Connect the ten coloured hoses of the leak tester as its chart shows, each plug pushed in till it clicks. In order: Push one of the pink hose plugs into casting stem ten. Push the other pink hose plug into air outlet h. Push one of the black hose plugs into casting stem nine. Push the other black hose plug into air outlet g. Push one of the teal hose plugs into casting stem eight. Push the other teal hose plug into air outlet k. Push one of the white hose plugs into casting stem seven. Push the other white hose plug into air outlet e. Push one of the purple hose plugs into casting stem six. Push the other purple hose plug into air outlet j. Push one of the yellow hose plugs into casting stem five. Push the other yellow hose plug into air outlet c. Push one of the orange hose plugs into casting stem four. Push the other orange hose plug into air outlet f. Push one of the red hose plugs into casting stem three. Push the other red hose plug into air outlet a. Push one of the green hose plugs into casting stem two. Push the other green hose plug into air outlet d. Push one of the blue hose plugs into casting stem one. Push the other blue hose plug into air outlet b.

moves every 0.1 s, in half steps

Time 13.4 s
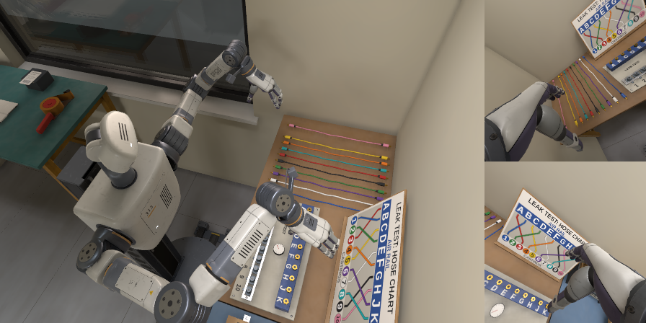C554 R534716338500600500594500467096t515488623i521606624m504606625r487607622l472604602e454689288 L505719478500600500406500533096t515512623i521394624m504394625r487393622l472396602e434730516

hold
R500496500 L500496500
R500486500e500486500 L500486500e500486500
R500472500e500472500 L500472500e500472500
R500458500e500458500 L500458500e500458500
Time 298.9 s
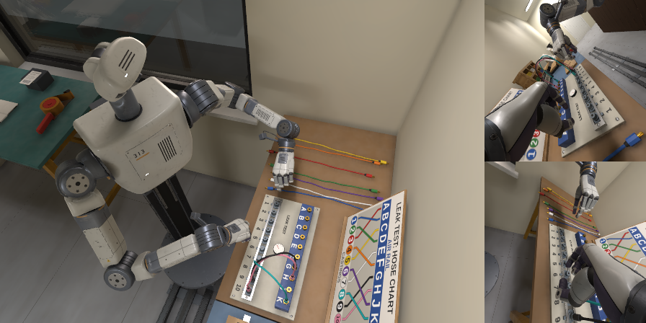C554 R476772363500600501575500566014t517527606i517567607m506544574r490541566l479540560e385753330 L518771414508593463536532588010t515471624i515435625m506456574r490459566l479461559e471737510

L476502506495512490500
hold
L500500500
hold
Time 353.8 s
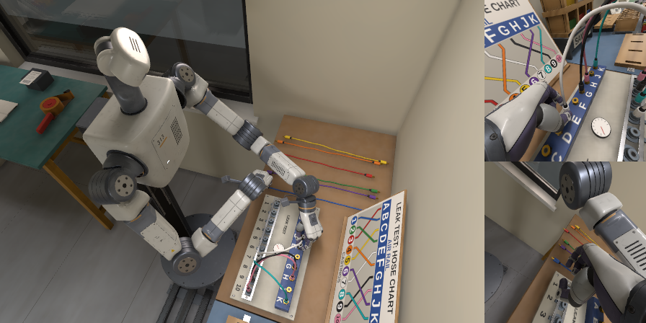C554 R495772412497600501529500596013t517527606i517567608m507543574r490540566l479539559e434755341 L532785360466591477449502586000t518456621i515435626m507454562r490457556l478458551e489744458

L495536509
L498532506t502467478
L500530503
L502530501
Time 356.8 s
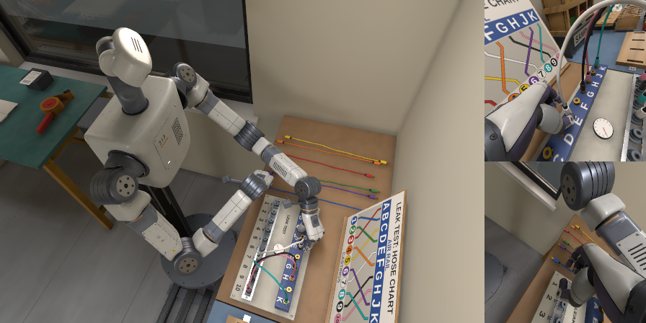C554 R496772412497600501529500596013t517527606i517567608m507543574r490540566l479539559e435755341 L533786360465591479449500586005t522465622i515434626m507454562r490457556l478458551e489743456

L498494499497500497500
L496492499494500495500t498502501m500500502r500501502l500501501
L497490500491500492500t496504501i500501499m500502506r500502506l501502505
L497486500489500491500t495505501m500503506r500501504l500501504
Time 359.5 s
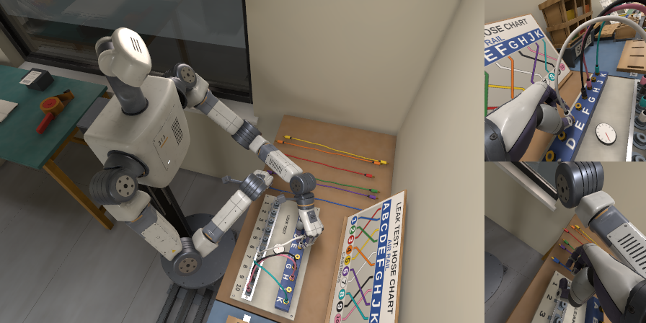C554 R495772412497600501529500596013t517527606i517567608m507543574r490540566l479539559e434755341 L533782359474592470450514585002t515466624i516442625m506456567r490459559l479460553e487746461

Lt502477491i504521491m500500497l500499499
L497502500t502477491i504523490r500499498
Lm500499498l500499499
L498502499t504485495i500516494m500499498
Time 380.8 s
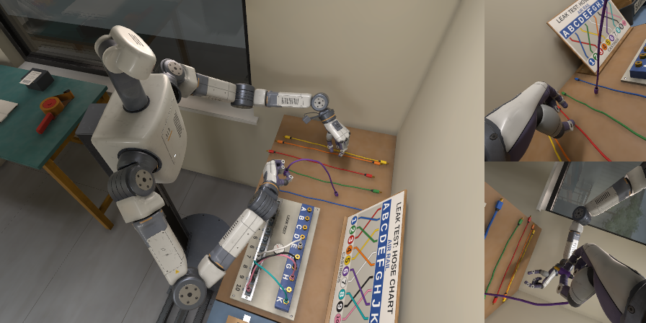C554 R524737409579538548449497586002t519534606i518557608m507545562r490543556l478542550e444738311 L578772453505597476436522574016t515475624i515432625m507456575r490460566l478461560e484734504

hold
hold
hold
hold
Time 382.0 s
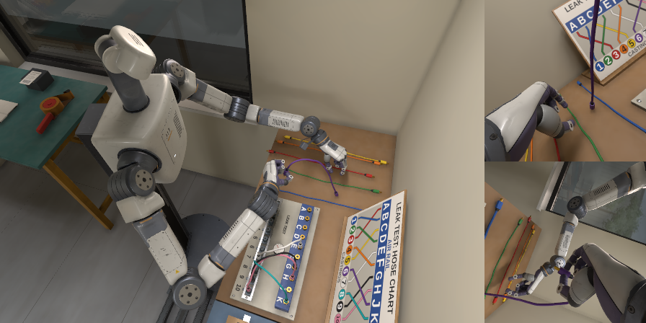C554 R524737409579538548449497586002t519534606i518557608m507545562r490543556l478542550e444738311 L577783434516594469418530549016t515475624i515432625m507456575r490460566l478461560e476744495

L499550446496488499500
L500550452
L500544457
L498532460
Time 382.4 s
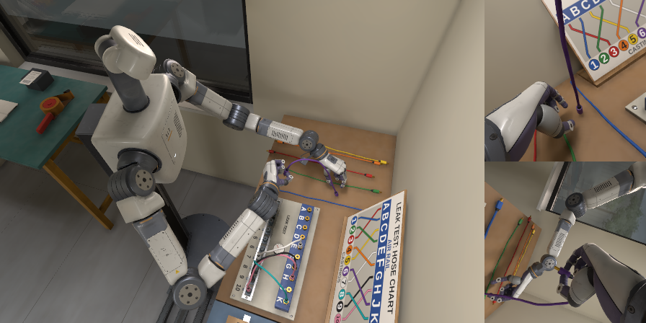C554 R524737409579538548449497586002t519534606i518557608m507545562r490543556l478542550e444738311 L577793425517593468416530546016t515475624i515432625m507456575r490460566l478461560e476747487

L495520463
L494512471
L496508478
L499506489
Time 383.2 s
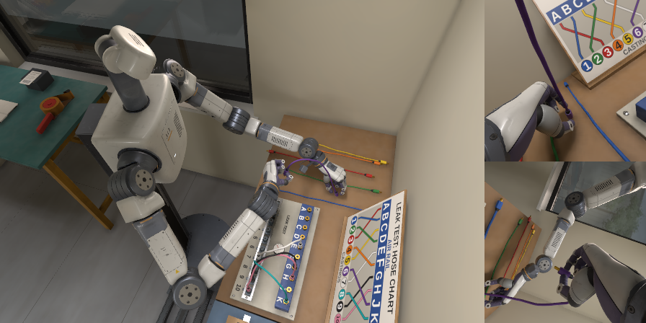C554 R524737409579538548449497586002t519534606i518557608m507545562r490543556l478542550e444738311 L577795419517593468417531546016t515475624i515432625m507456575r490460566l478461560e476747482

hold
hold
L498500499500498494500t500494500i500504500
L496498499502498491500
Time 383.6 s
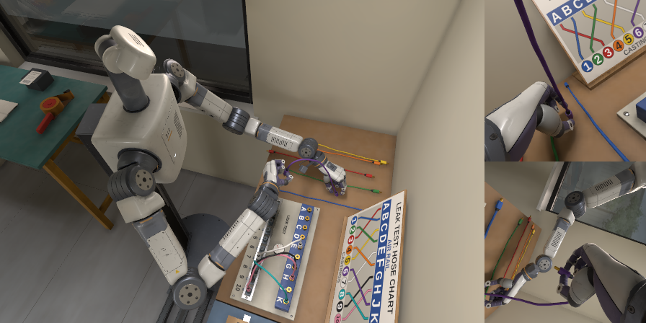C554 R524737409579538548449497586002t519534606i518557608m507545562r490543556l478542550e444738311 L577795419519593468417532545012t515472624i515433625m507456575r490460566l478461560e476747482

L496498499501500493500t500494500i500504500
Lt500495500i500504500
Lt500496500i500504500
Lt500496500i500504500
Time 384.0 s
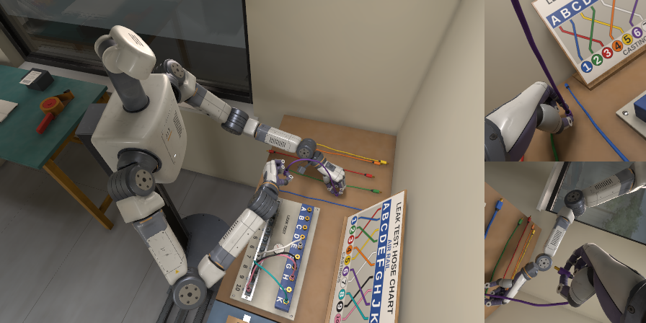C554 R524737409579538548449497586002t519534606i519557608m507545562r490543556l478542550e444738311 L576795419521593469418534546004t515467625i515438625m507456575r490460566l478461560e474748482

Lt500495500i501504500
Lt500498499i500502499
Lt500493498i501507498m500500498r500500499l501500499
Lt501489496i502511496m500500497r500500497l501500497
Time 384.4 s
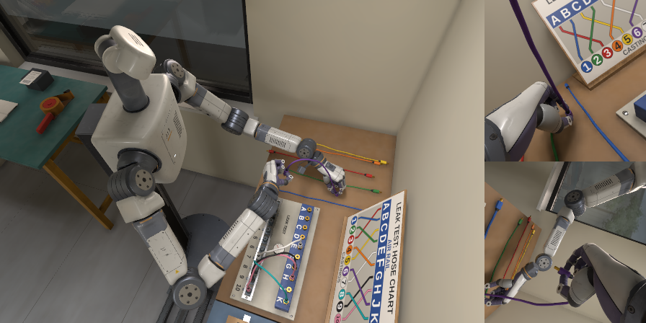C554 R524737409579538548449497586002t519534606i519557608m507545562r490543556l478542550e444738311 L576795419521593469418534546003t515466624i515439625m507456574r490460566l479461560e474748482

Lt501487496i502512496m500500497
Rt500512494 Li502512496m500500497r500500497l501500497
Lt502487495m500500497r500500497l501500497
Li502512496m500500497
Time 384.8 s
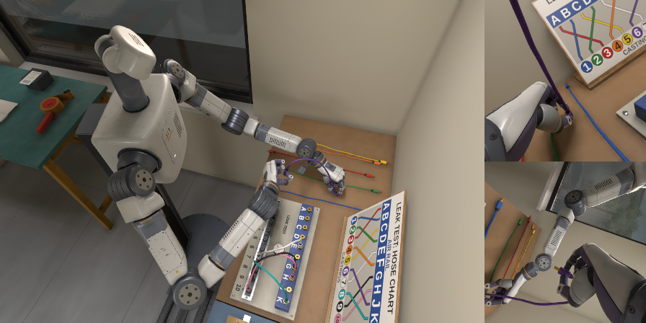C554 R524737409579538548449497586002t518534606i519557608m507545562r490543556l478542550e444738311 L576795419521593469418534546001t515464624i516440625m507456570r490460561l479461555e474748482

Lm500500497r500500497l500500498
Lt502487496i502513496m500500497r500500497l500500498
R499504507 L500492500m500500497l500500498
R493510523 L500470500m500500497r500499498l500499498
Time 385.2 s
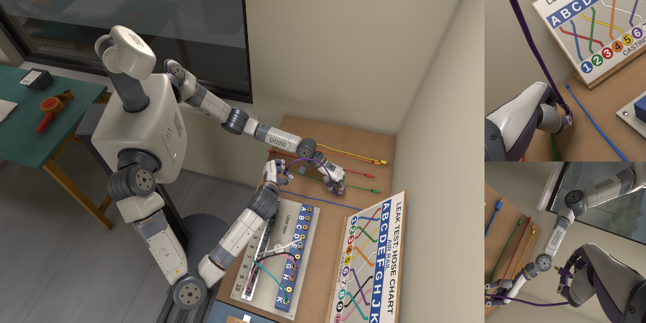C554 R524737410579538548449497586002t518534606i519557608m507545562r490543556l478542550e444738311 L576794419521593469418534546001t515465624i516440625m507456566r490460558l479461553e474748482

R487516545501498498500 L499442507m500500497
R482522566501498496500 L496418520500498503500e501496535
R477530581501496496500 L490402539499498507500m500499498r499499499l500499499e502492552
R473536594501496496500 L485390556498496509500e504486562
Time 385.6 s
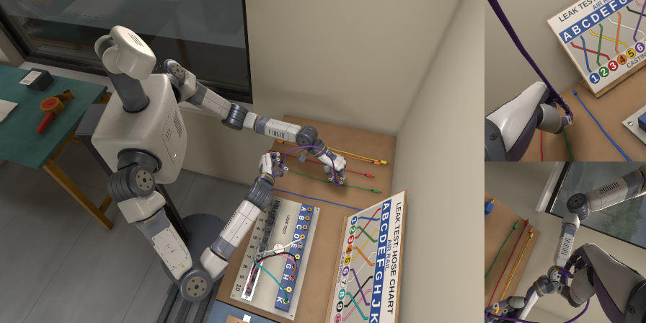C554 R520742423579536550447497585002t518534606i519557608m507545562r490543556l478542550e446743318 L575777423519593469416532545002t515465624i516440625m507455563r490459557l479459552e474748488

R472538601502496494500 L480388571498496511500
R470540607502496494500e502546579 L477394584497496513500r500499499l500499499
R470540607502494494500i503487491e500546582 L474410597495494517500
R471540605501494496500t501513494i503486491 L470432612494494519500
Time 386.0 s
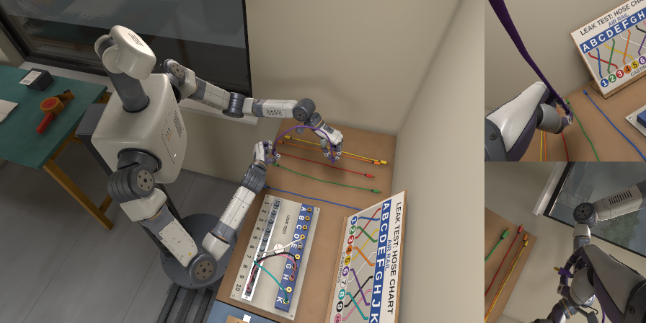C554 R515749444578533553444498583002t518534606i519557608m507545562r490543556l478542550e447751333 L570758440512594467412525540002t515465624i516440625m507455563r490458556l478458551e474744502

R472538601500496494500t501514493i503486490 L468452621496494520500
R473534594500496494500i503485490 L467470623496494520500
R476532585501496496500t502517490i504483488 L469478614494494519500
R479530575503496497500t502518490 L473484604495494517500t503486496r500499500
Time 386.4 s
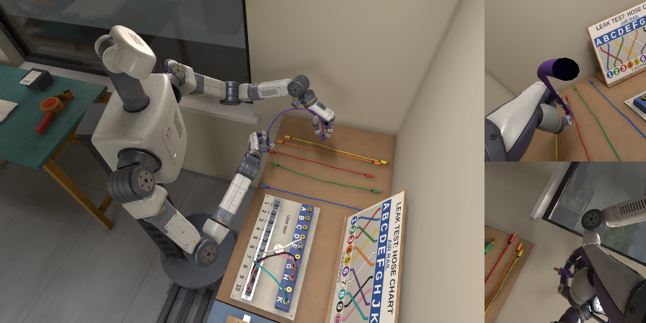C554 R510756462578530555442499582002t518534606i519557607m507545562r490543556l478542550e447757347 L563752463502593464408516536002t515465624i516440625m507455563r490458556l478458551e470740516

R482526566503498497500t502513493i502486491r499500499e491516556 L477486589497496516500
R484520555501498496500t502511495i503488493e489512549 L481488573497496513500
R486516543500498497500e493508539 L485494556496496510500
R493508523e500504518 L492496530
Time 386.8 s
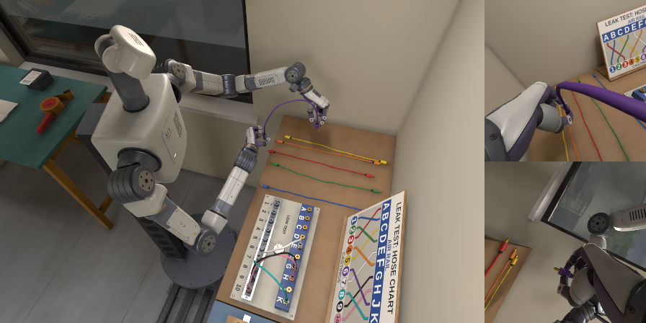C554 R507760473578528557441500581002t518534606i518557608m507545562r489543555l478542550e445759356 L559750476496592462406509533002t515464624i516440625m507455563r490457556l478458550e466737525

Re500502506 L498498511500500503500
hold
hold
R500500500
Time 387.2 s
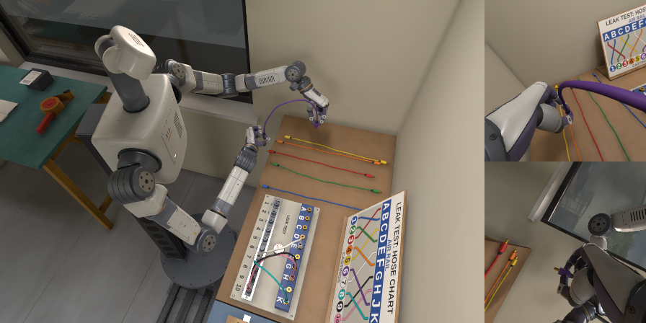C554 R507760473578528557441500581002t518534606i519557608m507545562r489543555l478542550e445759357 L559750477495592462406508533002t515464624i516440625m507455563r490457556l478458550e466737525

hold
B500500495
B500500486
B500500476
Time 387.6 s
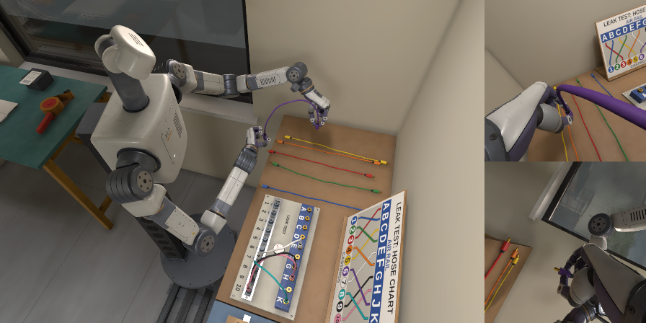C554 R508760470579528555443500582002t518534606i519557608m507545562r489543555l478542550e444759357 L560750473494592462407509535002t515464624i516440625m507455563r490457556l478458550e467737524

B500500466
L500500497 B500500457
B500500448
B500500440
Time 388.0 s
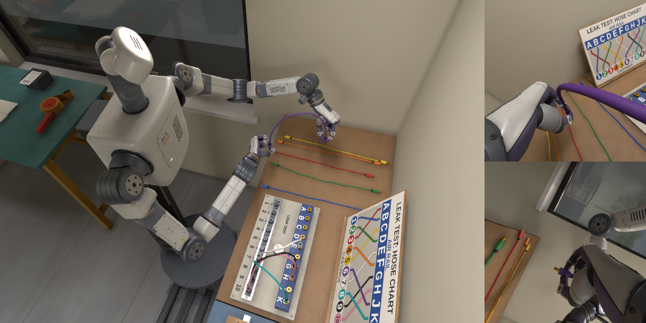C554 R513760456585528544454500589002t518534606i519557608m507545562r489543555l478542550e436759352 L565750452489592463412508547002t515464624i516440625m507455563r490457556l478458550e479737516

B500500432
B500500427
B500500422
B500500419
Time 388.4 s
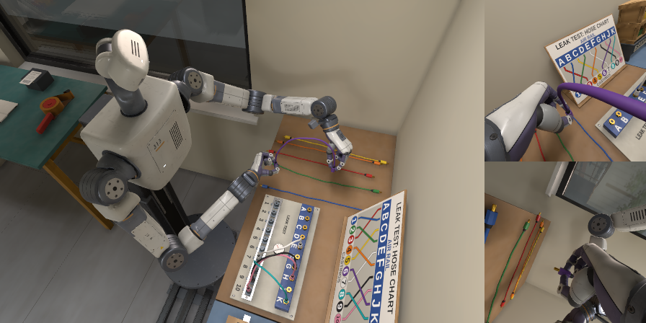C554 R517760430593528525474500597002t518534606i519557608m507545562r489543555l478542550e421759345 L568750415482592467424508565002t515464624i516440625m507455563r490457556l478458550e496737497

B500500416
B500500415
B500500415
B500500417
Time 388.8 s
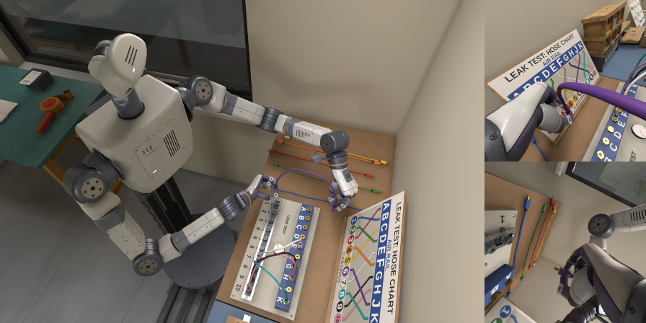C554 R515760401596528502498500600002t518534606i519557608m507545562r489543555l478542550e401759342 L560750375474592472442508581002t515464624i516440625m507455563r490457556l478458550e511737471

B500500420
B500500423
B500500428
B500500433
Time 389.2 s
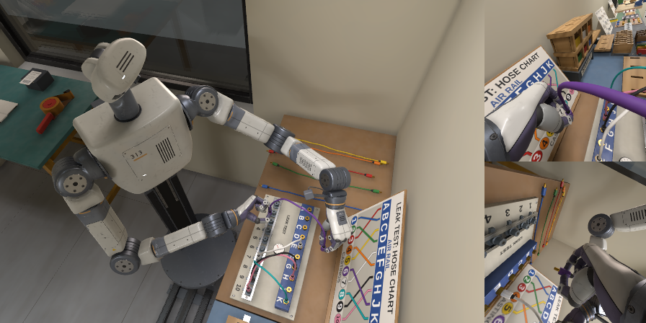C554 R508760377594528481520500598002t518534606i519557608m507545562r489543555l478542550e383759344 L546750341469592478461508592002t515464624i516440625m507455563r490457556l478458550e518737445

B500500440
B500500449
B500500458
B500500467
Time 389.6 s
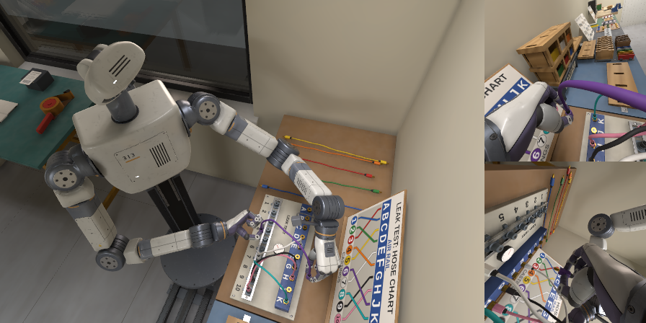C554 R500760362591528468533500594002t518534606i519557608m507545562r489543555l478542550e371759347 L533750321466592483474508596002t515464624i516440625m507455563r490457556l478458550e520737427

B500500477
B500500487
hold
hold
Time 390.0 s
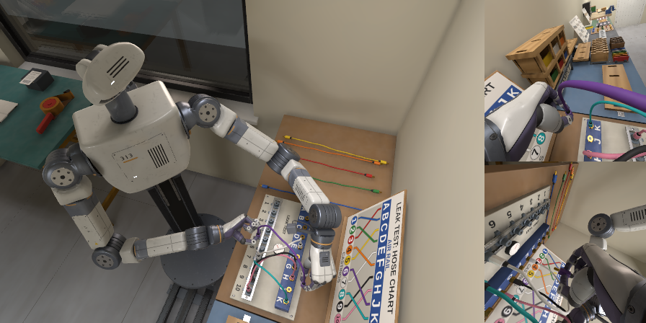C554 R498760359589528465537500593002t518534606i519557608m507545562r489543555l478542550e367759349 L529750316465592484478508597002t515464624i516440625m507455563r490457556l478458550e520737421

hold
hold
Rt502512494
hold
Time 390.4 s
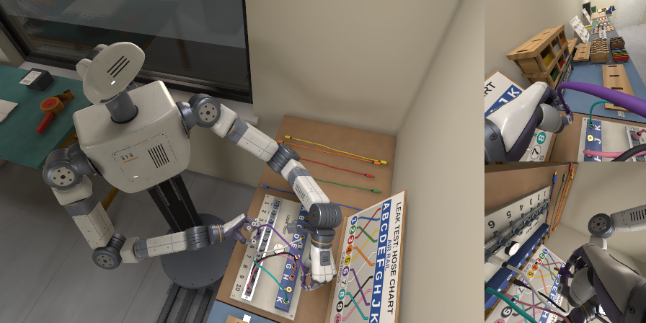C554 R498760359589528465537500593002t518534606i519557608m507545562r489543555l478542550e367759349 L529750317465592484477509597002t515464624i516440625m507455563r490457556l478458550e520737422

hold
hold
hold
R502512501500508500500 L500506500500516500500
R502524504500516500500 L497514500500532500500
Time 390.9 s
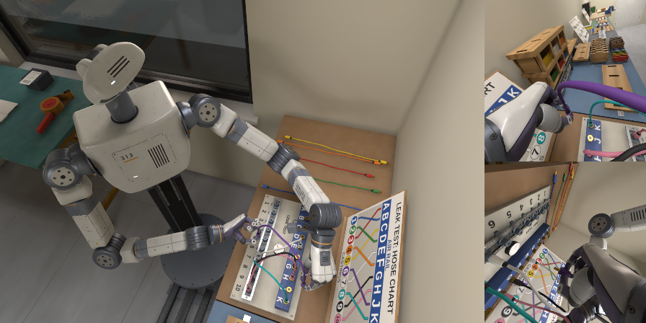C554 R498761359589528464538500593002t518534606i519557608m507545562r489543555l478542550e367760350 L529750317465592485480508598002t515464624i516440625m507455563r490457556l478458550e521737421

R502536507500522500500 L497522500500544500500t504486495
R502536504500524500500 L497526503500548500500
R503536505500524500500 L497526503500550500500
R502532504500522500500 L496524502500550500500
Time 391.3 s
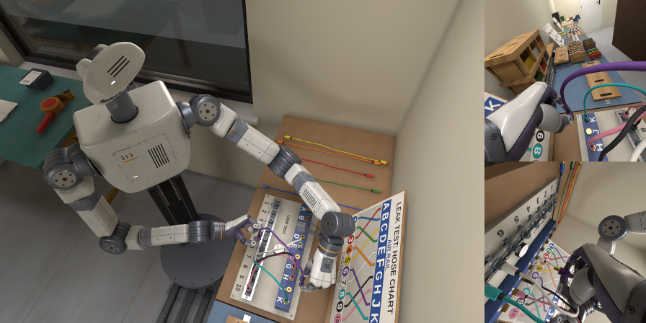C554 R498767359582528451551500586002t518534606i519557608m507545562r489543555l478542550e367765365 L529755317462592497511508599001t518464624i516440625m507455563r490457556l478458550e521734415

R502530504500520500500 L494524500499550502500t501487495
R502530504500520500500 L496524502500550500500t499489496i501511496
R503532505500518500500e505504552 L497524500500546500500t500488496i502512496
R503534503500514500500e502502531 L496522502500542500500t500487496i502513496
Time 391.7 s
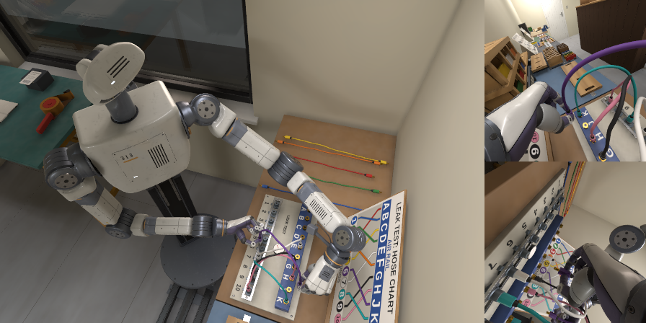C554 R498773360575528440562500578002t519534606i519557608m507545562r489543555l478542550e368766379 L528760318463592509543509590002t517464624i516440625m507455563r490457556l478458550e521729405

R503534500498510499500e501500508 L482528505500534500500
R503534500e501500498 L471536509500526500500t499491497i501509497
R503532500e501500487 L463548512501514498500t499495498i501505498l500500501
R503528500e502500486 L467552513m500500501r500500501
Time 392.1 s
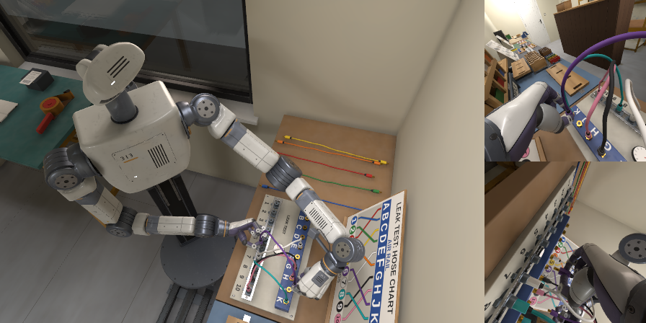C554 R499780359573527437566500575002t519534606i519557608m507545562r489543555l478542550e368766379 L523766320465592516559509580002t517465624i516440625m507455563r490457556l478458551e519730401

R503524500e502498486 L476552509l501501502
R503522500e502498489 L489548504m500501502
R501518498e502498489 L496540502
R501512498e502500489 L497530500
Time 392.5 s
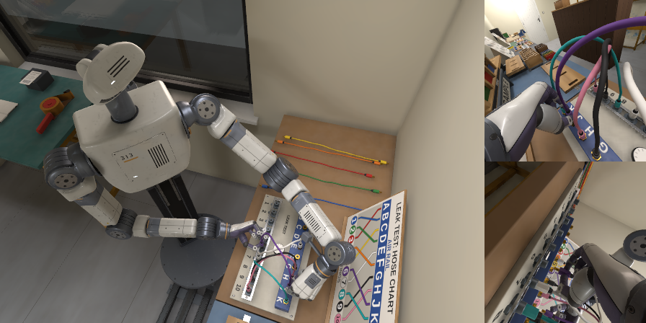C554 R500784359573527437566500575002t519534606i519557608m507545562r489543555l478542550e368766377 L520776321465592516559508580002t516465624i516440625m507456565r490457557l479459552e517733402

R501506498e501500493 L499516502
Re503500497 L499506502
hold
hold
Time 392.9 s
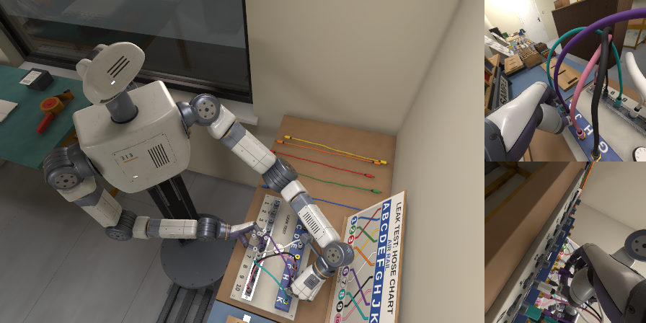C554 R500785359573527437566500575002t519534606i519557608m507545562r489543555l478542550e368766376 L520778321465592516559508580002t516465624i516440625m507456565r490457557l479459552e516734402

hold
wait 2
R499502502
R499508502 L503504500496500499500
R499514502e500500494 L505508497494500498500
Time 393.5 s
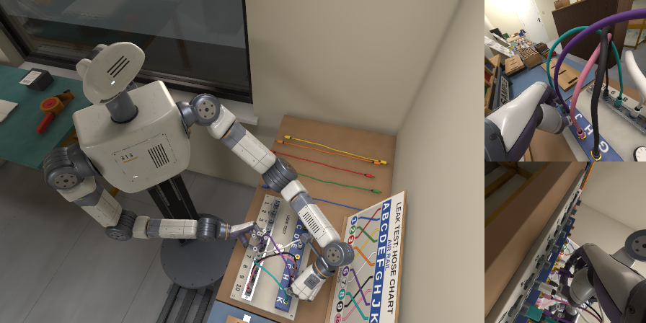C554 R500786359573527437566500575002t519534606i519557608m507545562r489543555l478542550e368766376 L520778321466593515559509580002t516465624i516440625m507456565r490457557l479459552e516734403

R500512500e499500492 L505508497494500498500
R501508498500500497500e499500492 L503506497496500499500
R501510498e501500496 L500508500496500499500
R500514500e501500498 L500510503
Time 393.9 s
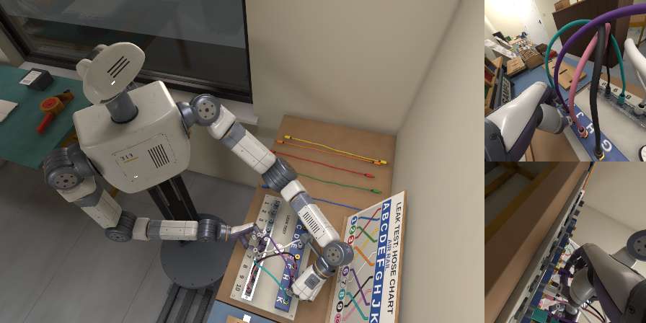C554 R500788359573526437566499575002t519534606i519557608m507545562r489543555l478542550e368766375 L521780321466593512559511580002t516465624i516440625m507456565r490457557l479459552e516735403

R499510502
L500504500
R500506500t502515492i503486491 Lt499495499r500501501
Rt503518490i504483489
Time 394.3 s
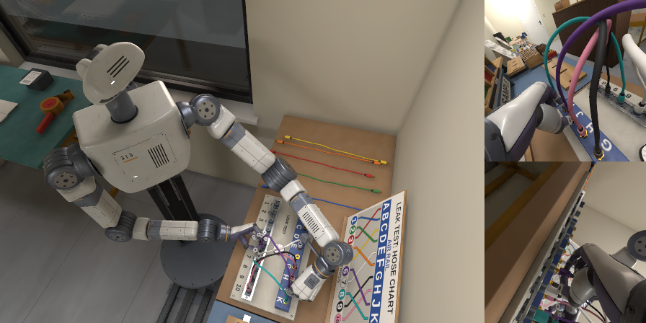C554 R500789359573526437566499575002t518534606i519557607m507545562r489543555l478542550e368766375 L521781321467594511559511580001t516464624i516440625m507456565r490458558l479459552e516735403

Rt503521488i504481487 Lt499496499
Rt504523486i505479485
Rt504525483i505477482
Rt505526482i506476481 Lt500499500i500501500
